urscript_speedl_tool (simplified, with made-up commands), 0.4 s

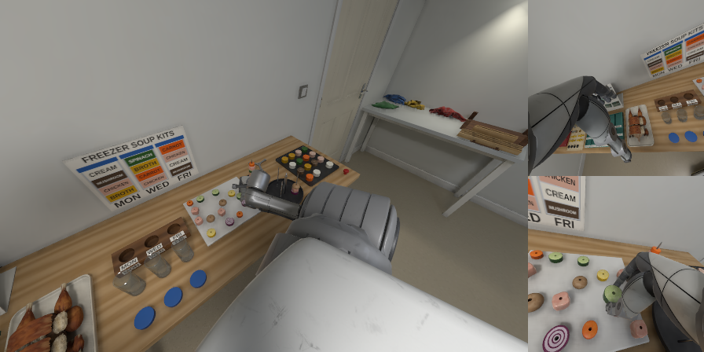R -113 665 571, -29 96 -5, -19 -1 98, 19, tips 14 25 134, 16 75 136, 7 47 71, -11 44 63. L -421 130 29, 0 100 0, 86 0 -51, 104, tips 9 10 133, 25 -112 135, 6 -113 135, -11 -113 131. Base. Head -59 43. Camera 765, 0 68 73, 100 0 0

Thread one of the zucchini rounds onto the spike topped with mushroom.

right: speedl(in_tool([-0.149, 0.028, -0.170, 0.00, 0.00, 0.00]), a=5)
right: rq_move(243)
right: set_thumb([0.000, 0.001, -0.002])
right: set_index([0.000, 0.000, 0.000])
right: set_middle([0.000, 0.003, -0.007])
right: set_ring([0.000, 0.003, -0.007])
left: speedl(in_tool([0.001, 0.000, 0.000, 0.00, 0.00, 0.00]), a=5)
left: rq_move(0)
left: set_thumb([0.000, 0.000, 0.000])
left: set_index([0.000, 0.000, 0.000])
left: set_middle([0.000, 0.000, 0.000])
left: set_ring([0.000, 0.000, 0.000])
set_base([0.000, 0.000, 0.000])
set_head([0.00, 0.00])
